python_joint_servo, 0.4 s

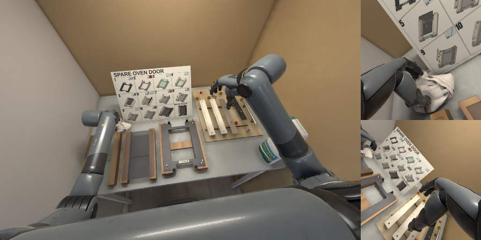R joints 7 39 -5 133 40 -89 15, 503 -240 248, 0 0 -100, 94 34 0, 85, tips 17 -4 123, 28 97 125, 6 97 125, -17 97 121. L joints 13 13 -5 81 6 -56 14, 618 302 1, -1 0 -100, -100 -8 1, 60, tips 17 -8 123, 27 -85 124, 6 -85 124, -16 -85 121. Torso joints 761. Base. Camera 122 -10 674, 57 -8 -82, -14 -99 0
right.servo_j([0.126, 0.680, -0.092, 2.327, 0.690, -1.561, 0.261])
right.gripper.move(0.085)
right.move_thumb(0.017, -0.004, 0.123)
right.move_index(0.028, 0.097, 0.125)
right.move_middle(0.006, 0.097, 0.125)
right.move_ring(-0.017, 0.097, 0.121)
left.servo_j([0.222, 0.225, -0.086, 1.409, 0.107, -0.981, 0.237])
left.gripper.move(0.060)
left.move_thumb(0.017, -0.008, 0.123)
left.move_index(0.027, -0.085, 0.124)
left.move_middle(0.006, -0.085, 0.124)
left.move_ring(-0.016, -0.085, 0.121)
torso.move(0.761)
base.move(0.000, 0.000, 0.000)

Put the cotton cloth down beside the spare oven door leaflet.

right.servo_j([0.127, 0.680, -0.093, 2.325, 0.691, -1.561, 0.261])
right.move_thumb(0.017, -0.004, 0.124)
left.servo_j([0.227, 0.223, -0.088, 1.386, 0.104, -0.960, 0.238])
left.gripper.move(0.059)
left.move_thumb(0.017, -0.010, 0.123)
left.move_index(0.027, -0.084, 0.124)
left.move_middle(0.006, -0.083, 0.124)
left.move_ring(-0.016, -0.084, 0.121)
